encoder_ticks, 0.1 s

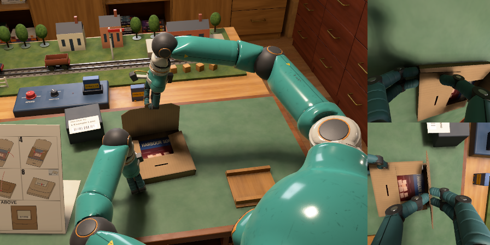R joints 99 67 -60 81 -96 87 -100, 638 -279 160, 25 2 -97, 71 -69 17, 0, tips 0 -6 141, 12 9 144, -12 9 144. L joints 99 23 -69 65 -98 69 21, 573 -108 15, 8 -33 -94, 75 -60 27, 36, tips 0 27 127, 12 -26 130, -12 -26 130. Torso joints 413. Base. Camera 7 483 920, 42 -64 -65, -83 -55 0
3176,2805,1369,2966,954,3038,907,0,0,-6,141,12,9,144,-12,9,144,3180,2304,1267,2793,935,2837,2292,36,0,27,127,12,-26,130,-12,-26,130,413,0,0,2048

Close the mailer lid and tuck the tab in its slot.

3178,2802,1369,2956,954,3038,900,0,0,12,129,12,-7,136,-12,-8,135,3177,2298,1265,2779,938,2838,2285,21,0,26,128,12,-24,130,-12,-23,129,413,0,0,2048
